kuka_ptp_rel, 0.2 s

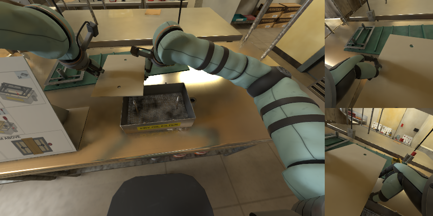R joints 89 38 -54 104 82 -96 119, 552 35 1000, 1 42 -91, 100 -3 0, 33, tips 11 9 104, 12 72 106, 5 37 61. L joints 144 72 -125 119 110 -66 150, 516 181 1010, 10 -50 -86, -58 -73 35, 0, tips 28 -66 79, 24 -93 102, 5 -34 54. Torso joints 181. Base. Camera 180 -6 1286, 56 -5 -83, -6 -100 1

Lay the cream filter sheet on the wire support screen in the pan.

R: PTP_REL {A1 -0.03, A2 -0.08, A3 0.00, A4 -0.24, A5 -0.05, A6 0.12, A7 -0.21}
R: GRIP(32.3)
L: PTP_REL {A1 -0.16, A2 -0.10, A3 0.03, A4 -0.22, A5 0.03, A6 0.08, A7 -0.17}
SET_base({forward -13.8, left 38.4, turn_left -6.44})
